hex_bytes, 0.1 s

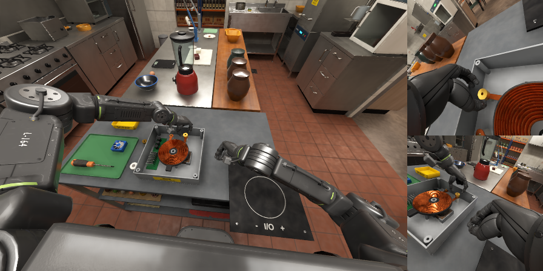R 57 473 265, -44 90 -2, -6 -1 100, 0, tips 13 36 102, 20 42 105, 4 41 105, -8 35 51, -18 34 46. L -97 538 448, -2 100 -1, -81 -2 -59, 36, tips 13 -14 104, 19 -63 105, 5 -64 105, -9 -34 55, -18 -33 50. Base. Head 6 51. Camera 624, 0 78 62, 100 0 0

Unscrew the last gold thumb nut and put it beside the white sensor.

805800802800800800FFF8008008008008008008008008008008008008008008007F580B83D7EC7F5A1A8B3800800800800800800800800800800800800800800800800800800800800
